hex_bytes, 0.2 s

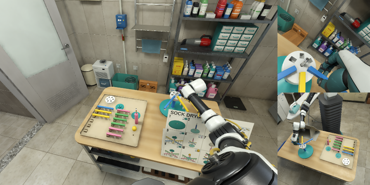R 335 616 650, 1 100 9, 20 -9 97, 6, tips 16 35 124, 24 57 126, 7 57 125, -10 43 56, -22 42 51. Base. Head -30 42. Camera 790, 0 67 74, 100 0 0

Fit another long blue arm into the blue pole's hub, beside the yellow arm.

80E7A47F67FB7C399FFFF800800800800800800800800800800800800800800800800800800800800
